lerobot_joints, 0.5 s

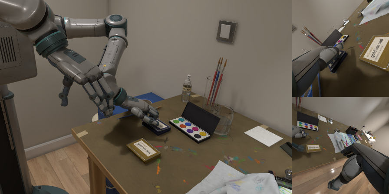R joints 138 23 50 97 97 48 -155, 580 0 225, 0 0 -100, 90 44 0, 93, tips 15 -10 122, 21 103 119, 4 105 123, -13 105 119, -28 101 98. L joints 100 53 59 114 -103 -107 154, 544 267 19, 11 14 -98, -63 -76 -18, 0, tips 65 -96 79, 23 -88 110, 5 -93 116, -14 -87 111, -33 -77 96. Torso joints 710. Camera 957 -297 469, -53 74 -42, 80 60 6
{"right_j1.pos": 137.6, "right_j2.pos": 23.3, "right_j3.pos": 50.2, "right_j4.pos": 96.6, "right_j5.pos": 97.5, "right_j6.pos": 48.2, "right_j7.pos": -155.0, "right_grip.pos": 100, "right_thumb_x.pos": 14.8, "right_thumb_y.pos": -9.7, "right_thumb_z.pos": 122.0, "right_index_x.pos": 21.3, "right_index_y.pos": 103.4, "right_index_z.pos": 119.1, "right_middle_x.pos": 3.9, "right_middle_y.pos": 105.1, "right_middle_z.pos": 122.9, "right_ring_x.pos": -12.6, "right_ring_y.pos": 105.4, "right_ring_z.pos": 119.5, "right_little_x.pos": -28.4, "right_little_y.pos": 101.5, "right_little_z.pos": 98.4, "left_j1.pos": 100.4, "left_j2.pos": 52.6, "left_j3.pos": 58.9, "left_j4.pos": 113.6, "left_j5.pos": -102.8, "left_j6.pos": -107.1, "left_j7.pos": 154.4, "left_grip.pos": 0, "left_thumb_x.pos": 64.8, "left_thumb_y.pos": -95.6, "left_thumb_z.pos": 79.5, "left_index_x.pos": 23.1, "left_index_y.pos": -88.5, "left_index_z.pos": 109.7, "left_middle_x.pos": 5.1, "left_middle_y.pos": -93.0, "left_middle_z.pos": 116.1, "left_ring_x.pos": -13.9, "left_ring_y.pos": -87.2, "left_ring_z.pos": 110.9, "left_little_x.pos": -32.8, "left_little_y.pos": -77.0, "left_little_z.pos": 96.3, "t1.pos": 710.4}

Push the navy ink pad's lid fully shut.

{"right_j1.pos": 136.9, "right_j2.pos": 22.8, "right_j3.pos": 50.4, "right_j4.pos": 95.5, "right_j5.pos": 97.8, "right_j6.pos": 48.4, "right_j7.pos": -155.5, "right_grip.pos": 100, "right_thumb_x.pos": 14.8, "right_thumb_y.pos": -9.7, "right_thumb_z.pos": 122.0, "right_index_x.pos": 21.3, "right_index_y.pos": 103.4, "right_index_z.pos": 119.1, "right_middle_x.pos": 3.9, "right_middle_y.pos": 105.1, "right_middle_z.pos": 122.9, "right_ring_x.pos": -12.6, "right_ring_y.pos": 105.3, "right_ring_z.pos": 119.5, "right_little_x.pos": -28.4, "right_little_y.pos": 101.5, "right_little_z.pos": 98.4, "left_j1.pos": 97.9, "left_j2.pos": 50.7, "left_j3.pos": 57.3, "left_j4.pos": 111.1, "left_j5.pos": -106.0, "left_j6.pos": -103.7, "left_j7.pos": 155.0, "left_grip.pos": 0, "left_thumb_x.pos": 64.5, "left_thumb_y.pos": -96.1, "left_thumb_z.pos": 79.1, "left_index_x.pos": 23.1, "left_index_y.pos": -88.3, "left_index_z.pos": 109.7, "left_middle_x.pos": 5.3, "left_middle_y.pos": -92.6, "left_middle_z.pos": 116.1, "left_ring_x.pos": -13.9, "left_ring_y.pos": -88.0, "left_ring_z.pos": 111.1, "left_little_x.pos": -32.8, "left_little_y.pos": -76.8, "left_little_z.pos": 96.3, "t1.pos": 709.9}
